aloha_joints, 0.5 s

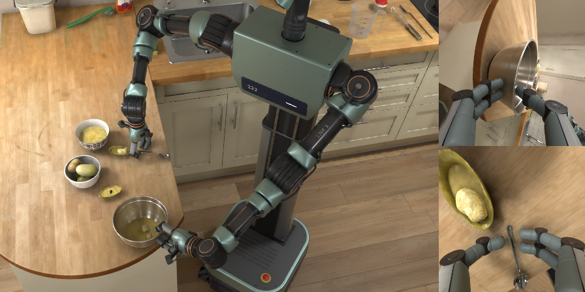R joints -40 69 114 57 -61 -164, 275 -436 3, 0 4 -100, -99 -14 0, 20, tips 0 -19 129, 12 18 131, -12 18 131. L joints 46 -15 26 54 -76 78, 573 -133 90, -11 -88 -47, -6 -46 88, 20, tips 0 15 146, 12 -22 146, -12 -23 147. Torso joints 871. Camera 1249 416 1495, -58 -31 -75, -52 86 5
[0.810, -0.269, 0.448, 0.935, -1.330, 1.364, 0.16, 0.000, 0.015, 0.146, 0.012, -0.022, 0.146, -0.012, -0.023, 0.147, -0.695, 1.204, 1.987, 0.990, -1.063, -2.858, 0.16, 0.000, -0.019, 0.129, 0.012, 0.018, 0.131, -0.012, 0.018, 0.131, 0.871]

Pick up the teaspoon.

[0.800, -0.270, 0.468, 0.931, -1.337, 1.372, 0.10, 0.000, 0.007, 0.146, 0.012, -0.023, 0.147, -0.012, -0.023, 0.146, -0.693, 1.202, 1.987, 0.990, -1.065, -2.860, 0.16, 0.000, -0.019, 0.129, 0.012, 0.018, 0.131, -0.012, 0.018, 0.131, 0.871]
